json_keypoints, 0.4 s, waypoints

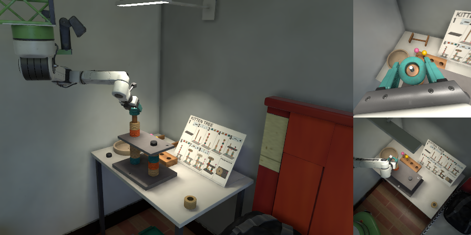R 790 291 1101, 49 59 -64, 77 -64 0, 60. Base. Camera 426 -1164 1541, 38 87 -31, 92 -39 4
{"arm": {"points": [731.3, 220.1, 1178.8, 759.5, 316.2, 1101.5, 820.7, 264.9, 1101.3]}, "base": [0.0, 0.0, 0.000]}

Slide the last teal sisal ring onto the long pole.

{"arm": {"points": [731.2, 219.8, 1130.9, 762.9, 313.0, 1053.7, 817.4, 267.4, 1053.6]}, "base": [-0.1, 0.0, 0.000]}
